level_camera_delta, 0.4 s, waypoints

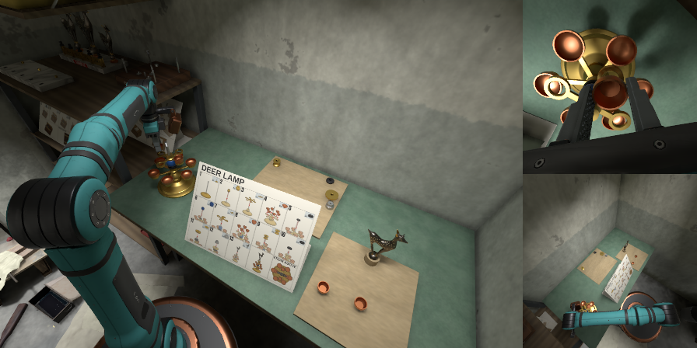R -401 608 825, 0 100 0, -28 0 96, 35. Camera 805, 2 67 74, 100 -2 0

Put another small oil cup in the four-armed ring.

R501507501501501500489
